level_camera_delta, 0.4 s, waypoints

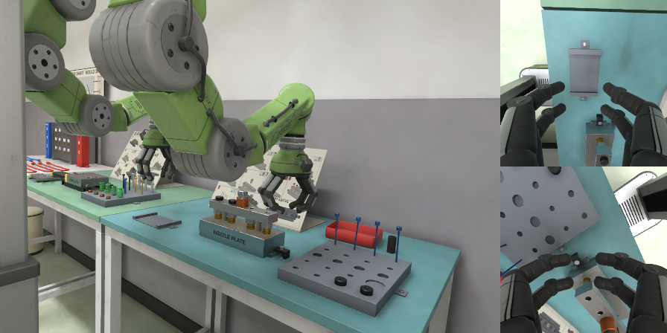R 99 192 750, 0 100 1, -94 0 -33, 30, tips 18 -23 131, 18 23 131, -18 22 130, -18 -22 130. L -291 171 1043, 0 100 0, 63 0 78, 54, tips 18 35 147, 18 -35 147, -18 -35 147, -18 35 146. Base. Camera 299, 1 12 99, 100 -6 0

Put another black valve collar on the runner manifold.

R596585388499516500499t500500500i500500500m500500500r500501500 L501500500500500500501t500500500i500500500m500500500r500500500
